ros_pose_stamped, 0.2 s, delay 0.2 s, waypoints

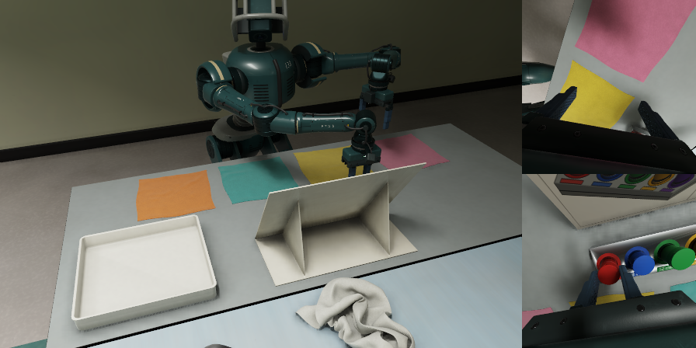R 572 26 76, 0 0 -100, -25 -97 0, 36. L 399 250 170, -1 0 -100, 100 0 -1, 110. Base. Camera 1371 -813 807, -73 43 -53, 52 85 -2
right_pose: {position: {x: 0.5724, y: 0.0260, z: 0.0758}, orientation: {x: 0.992, y: -0.127, z: 0.000, w: 0.001}}
right_gripper: {position: 0.0360}
left_pose: {position: {x: 0.3985, y: 0.2500, z: 0.1696}, orientation: {x: -0.709, y: -0.705, z: 0.001, w: 0.003}}
left_gripper: {position: 0.1100}
base: {forward: 0.0000, left: 0.0000, turn_left: 0.000}

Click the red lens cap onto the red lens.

right_pose: {position: {x: 0.5716, y: 0.0265, z: 0.0655}, orientation: {x: 0.992, y: -0.124, z: -0.002, w: -0.002}}
right_gripper: {position: 0.0265}
left_pose: {position: {x: 0.3986, y: 0.2497, z: 0.1696}, orientation: {x: -0.707, y: -0.707, z: 0.000, w: 0.004}}
base: {forward: 0.0000, left: -0.0005, turn_left: 0.000}
